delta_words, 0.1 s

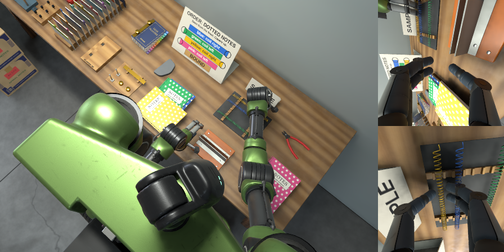R 289 1305 557, -5 100 -5, -66 -7 -74, 18, tips 0 -18 145, 12 17 147, -12 17 146. L 19 1247 442, 50 64 58, -42 77 -49, 30, tips 0 24 145, 12 -23 146, -12 -23 147. Base. Camera 1336, -1 94 35, 100 1 0

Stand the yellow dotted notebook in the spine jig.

R down 3 tipaway 0 open 1t500499500i500501500m500500500 L right 0 open 1t500500500i500500500m500500500 B500500500
